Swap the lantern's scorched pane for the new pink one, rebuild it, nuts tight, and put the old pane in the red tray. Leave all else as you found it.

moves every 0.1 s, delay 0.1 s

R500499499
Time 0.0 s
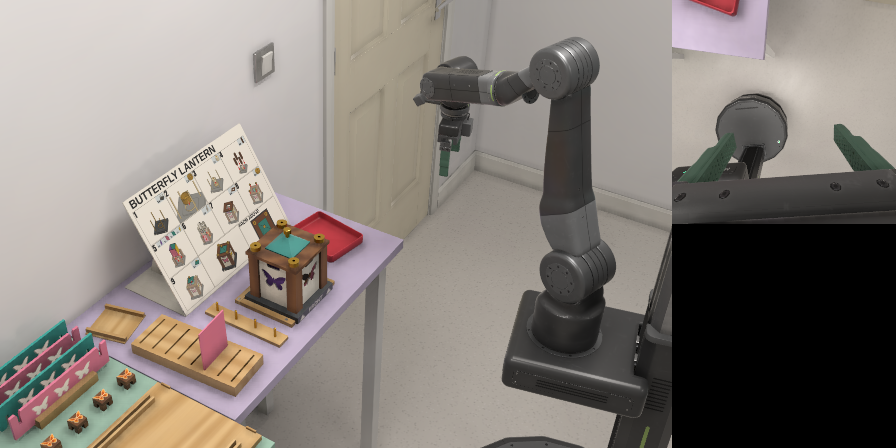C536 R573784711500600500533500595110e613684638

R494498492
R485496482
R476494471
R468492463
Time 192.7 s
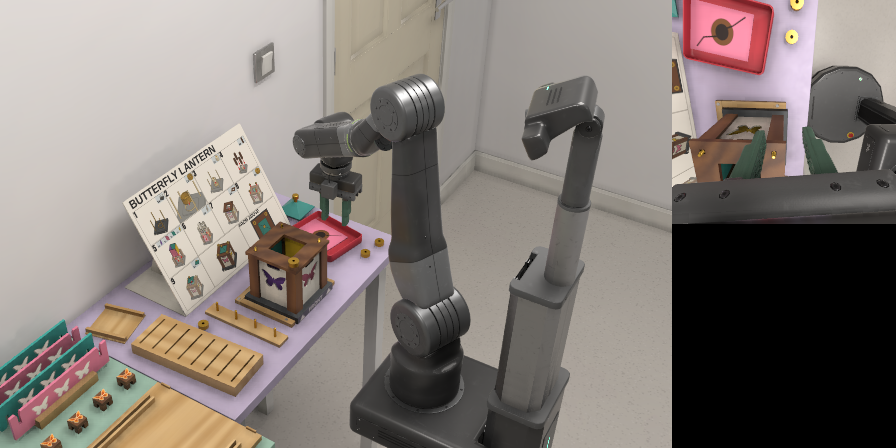C536 R506796667499600499594500465040e535684598

R533525541501460499500
R532529540501460499500
R529533538501460499500
R527537534501459500500
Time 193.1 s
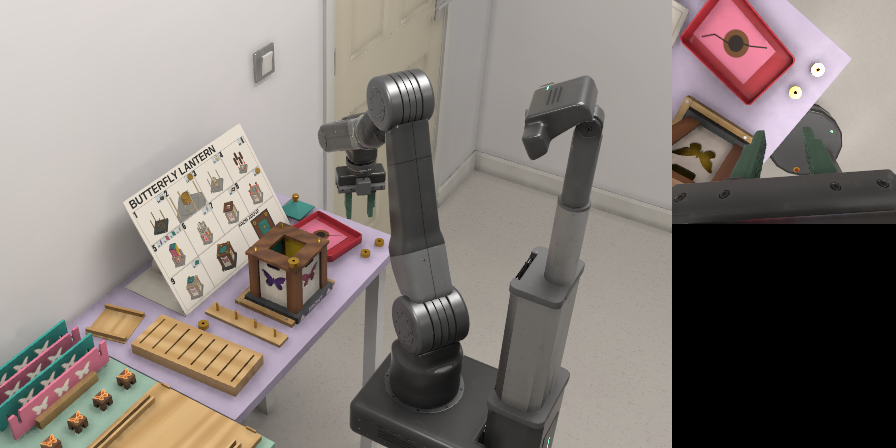C536 R520807686500600499597500525040e533689616

R523543529501460500500
R518548523501462499500
R512544515501470499500
R506534507501483500500
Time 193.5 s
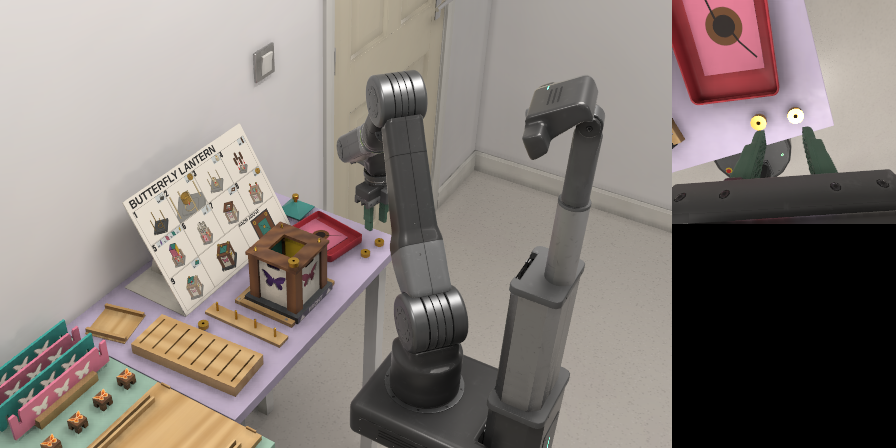C536 R530825700500600499566500576040e533700635

R503521502501493500500
hold
hold
R500499498500500500500
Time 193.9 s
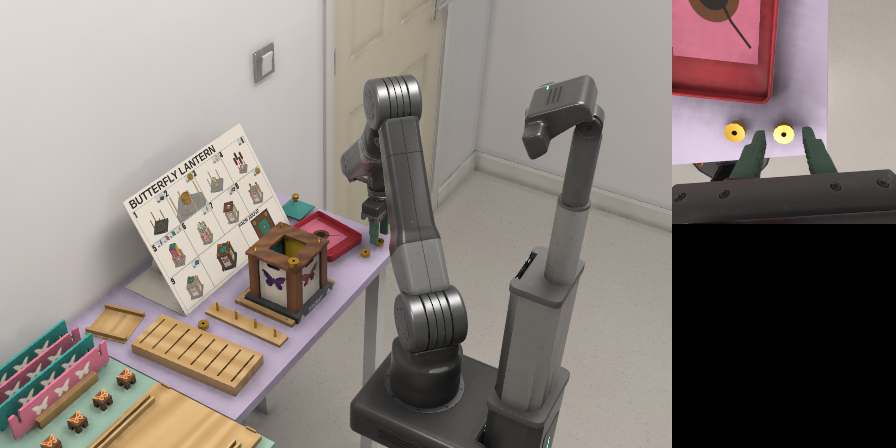C536 R532835702500600500552500585040e532705642

hold
hold
R500509499
R501517498500500500460
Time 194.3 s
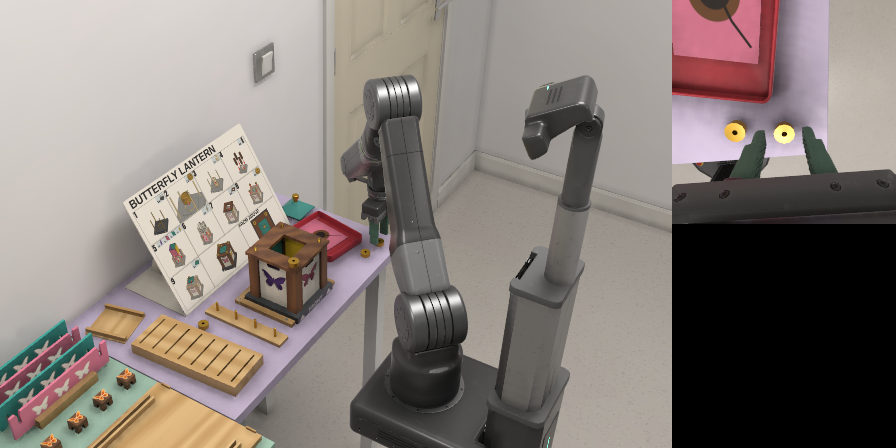C536 R532836702500600500552500585040e532705642

R501513498
hold
R500499499
hold
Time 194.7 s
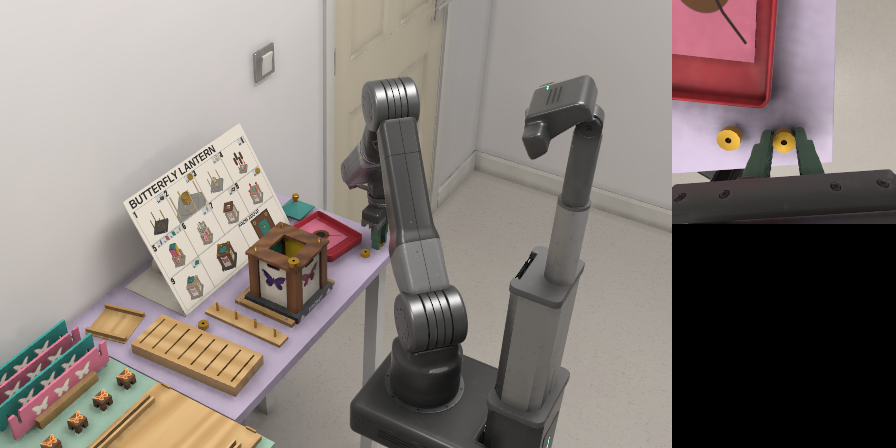C536 R532840702500600500552500585024e531708645

hold
hold
R500492499
R499483498500497500500
R492469494500479500500
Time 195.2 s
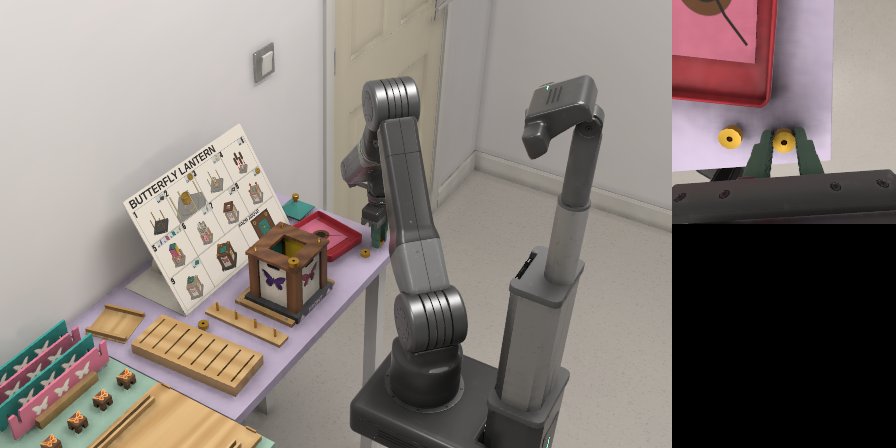C536 R532838702500600500552500585024e531708645

R482459489500460500500
R472455484500449500500
R465458481500445500500
R460461479500444500500
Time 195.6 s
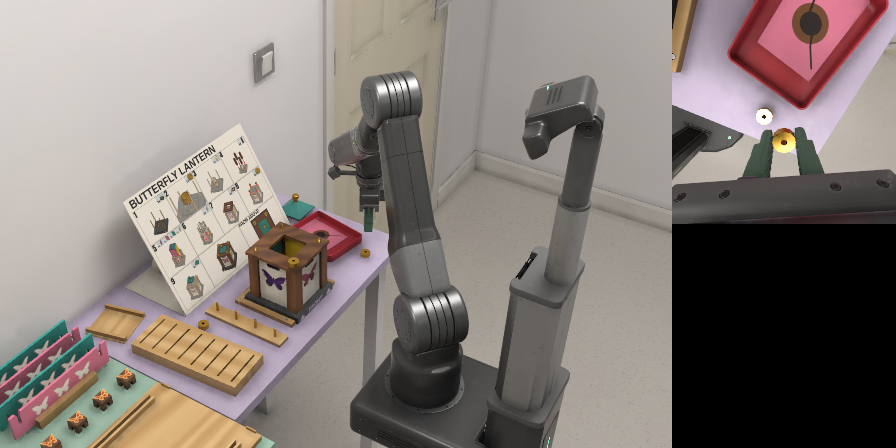C536 R522821697500600500492500600024e530699633

R457463477500443500500
R456465476500443500500
R455467476500443500500
R454469476499443501500
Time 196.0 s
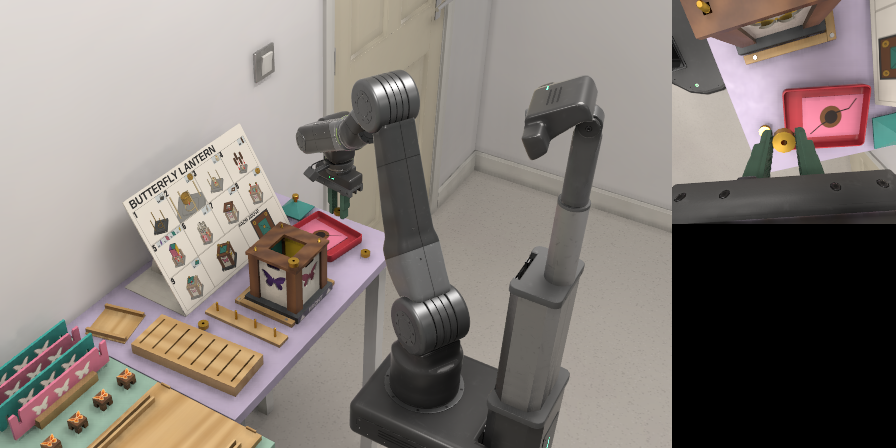C536 R504805687501600501418500558024e527691617

R453471475499443501500
R453475475500444500500
R453479475500447500500
R461490479499461500500
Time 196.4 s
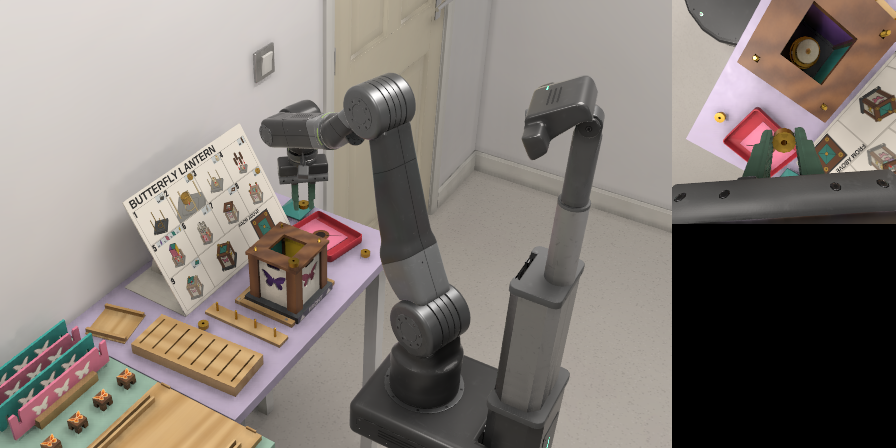C536 R483793676501600501403501475024e524688607

R473500485499477501500
R486502492500490501500
hold
hold
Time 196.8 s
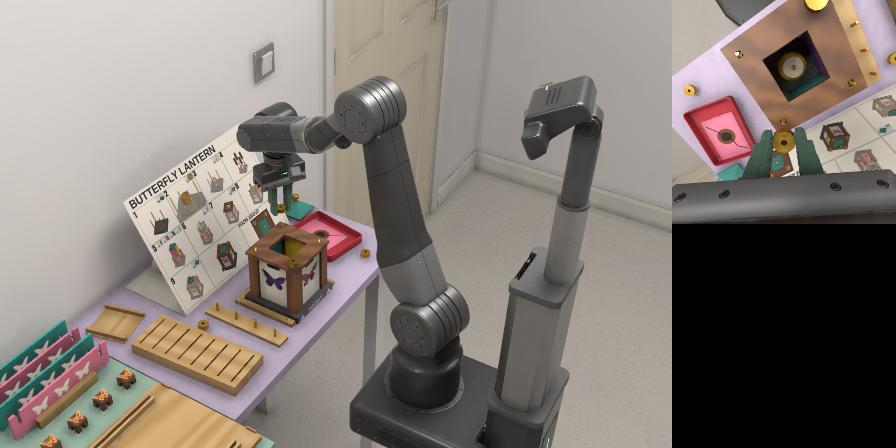C536 R472792670500600500415500447024e520689604

hold
R501500500500500500500
hold
R501503499
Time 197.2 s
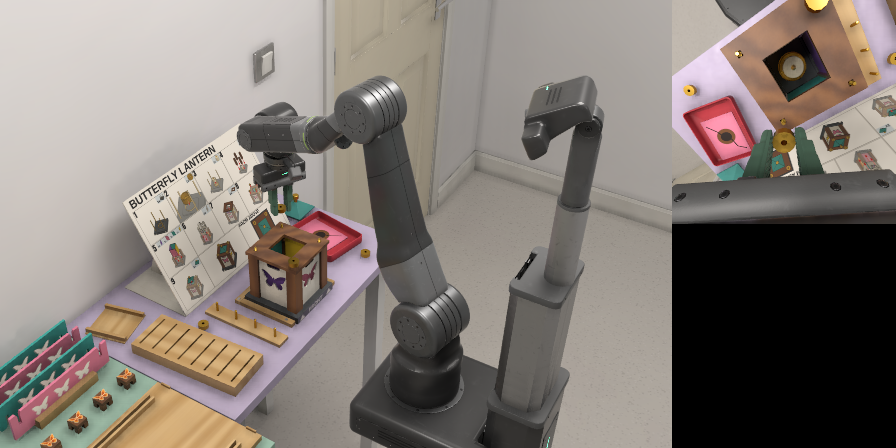C536 R473792670500600500415500447024e520689604

R501510499
R501515499
R501516500
R502514499
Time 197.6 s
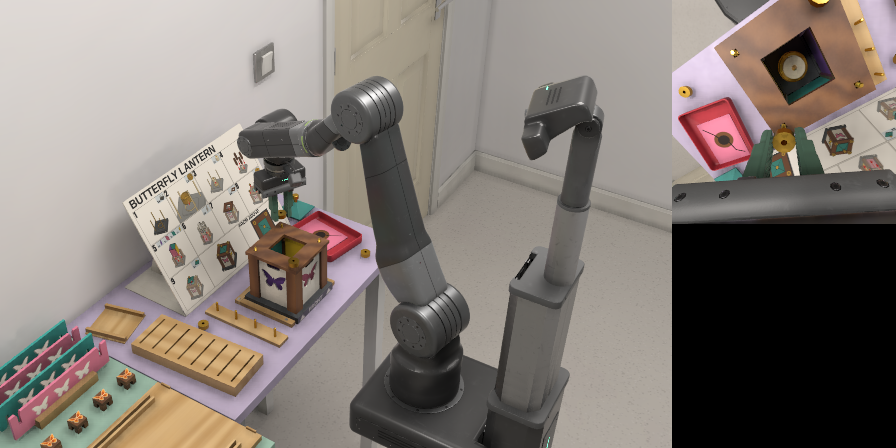C536 R473797670500600500415500447024e518690606

R501510499
R501507499
R501505499
R501504499
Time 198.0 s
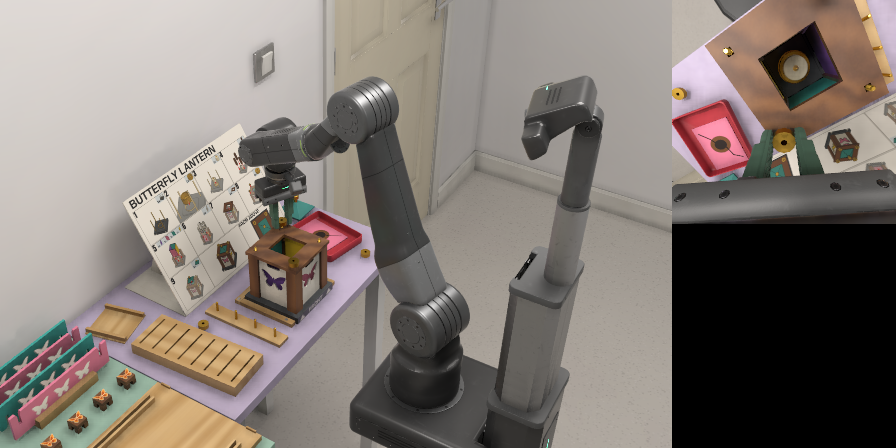C536 R473802670500600500415500447024e516691607

hold
hold
R501500499500524500500
R501501499500549500500
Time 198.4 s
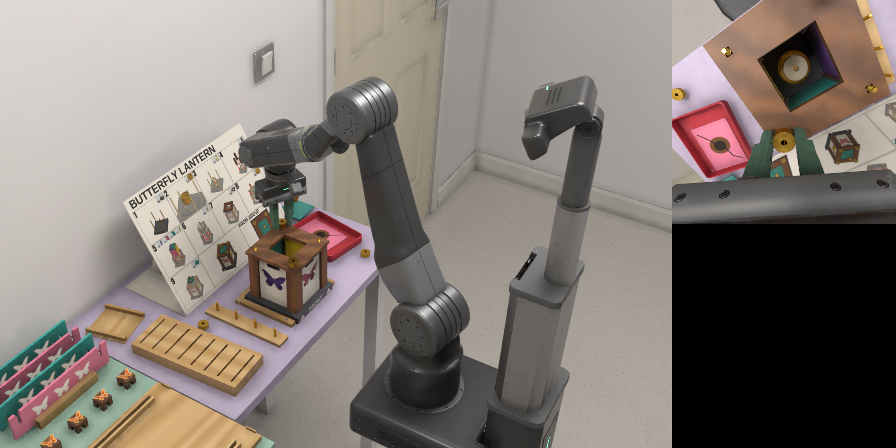C536 R473803670500600500413500451024e516691608

R501501499500558500500
R501501499500558500500
R501501500500558500500
R501501499500558500500
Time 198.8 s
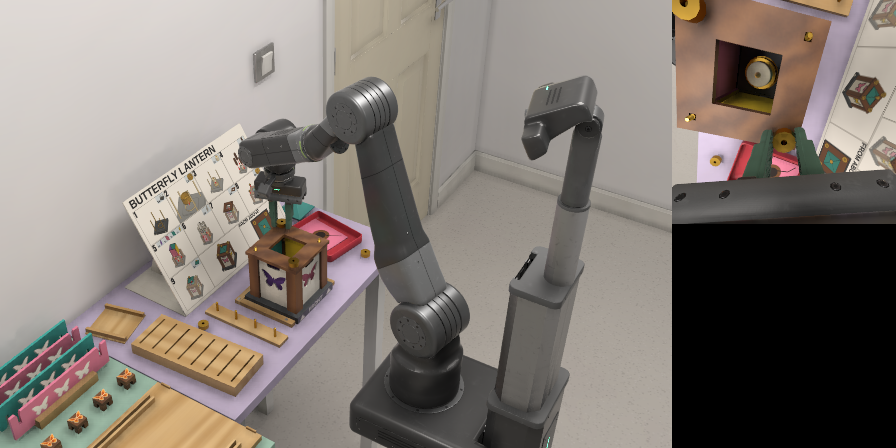C536 R473803670500600500406500535024e516691608

R501501499500558500500
R501501499500558500500
R501501499500558500500
R501501499500558500500
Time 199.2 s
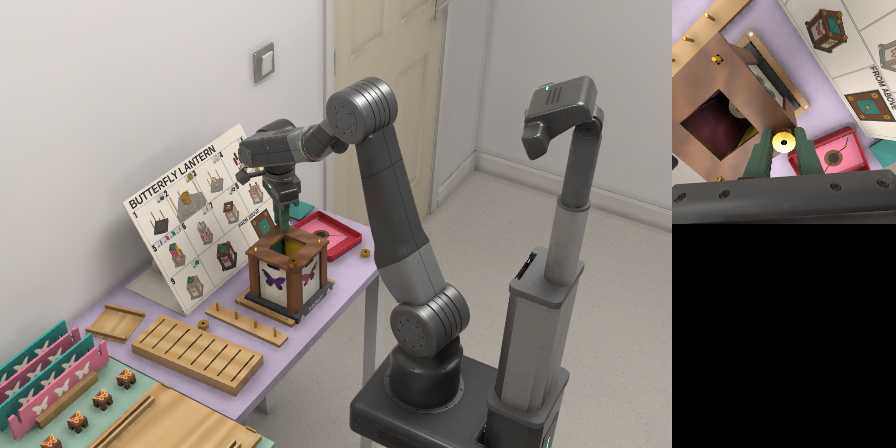C536 R473803670500600500457500590024e516691608

R501501499500559500500
R501501499500559500500
R501501499500558500500
R501501499500558500500
